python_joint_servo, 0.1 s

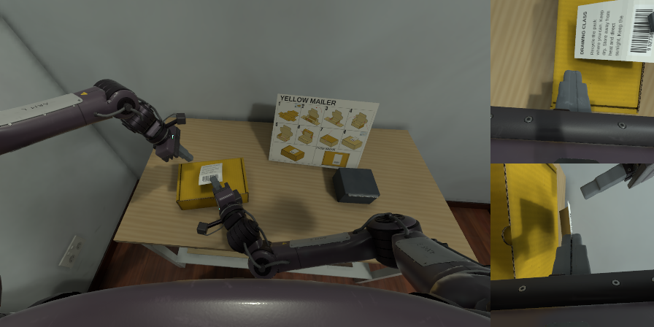R joints 37 21 -105 99 61 -34 -59, 455 100 141, 87 45 -21, 18 10 98, 0. L joints 88 50 -104 87 -56 18 47, 544 194 149, 6 -42 -90, -99 -13 0, 0. Torso joints 778. Base. Head 0 54. Camera 128 2 699, 58 0 -82, 0 -100 0
right.servo_j([0.644, 0.359, -1.839, 1.735, 1.063, -0.586, -1.027])
right.gripper.move(0.000)
left.servo_j([1.542, 0.875, -1.821, 1.512, -0.977, 0.306, 0.816])
left.gripper.move(0.000)
torso.move(0.778)
base.move(0.000, 0.000, 0.000)
head.move(0.001, 0.949)

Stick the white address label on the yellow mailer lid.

right.servo_j([0.638, 0.354, -1.840, 1.718, 1.060, -0.577, -1.019])
head.move(0.002, 0.950)
